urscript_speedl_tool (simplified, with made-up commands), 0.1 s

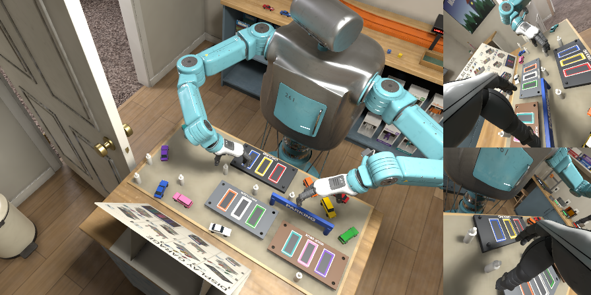R 54 954 633, 0 100 0, 100 0 3, 84, tips 15 -4 125, 21 94 126, 4 96 125. L 308 861 442, 0 100 0, 100 0 1, 96, tips 15 12 123, 21 -106 124, 4 -106 125. Base. Camera 1910, 2 81 59, 100 -2 0

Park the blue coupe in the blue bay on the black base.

right: speedl(in_tool([-0.068, -0.153, -0.002, 0.00, 0.00, 1.29]), a=5)
right: rq_move(32)
right: set_thumb([0.000, 0.000, 0.000])
right: set_index([0.000, 0.000, 0.000])
right: set_middle([-0.005, -0.018, 0.000])
left: speedl(in_tool([0.000, 0.000, 0.000, 0.00, 0.00, 0.00]), a=5)
left: rq_move(0)
left: set_thumb([0.000, 0.000, 0.000])
left: set_index([0.000, 0.000, 0.000])
left: set_middle([0.000, 0.000, 0.000])
set_base([0.000, 0.000, 0.00])
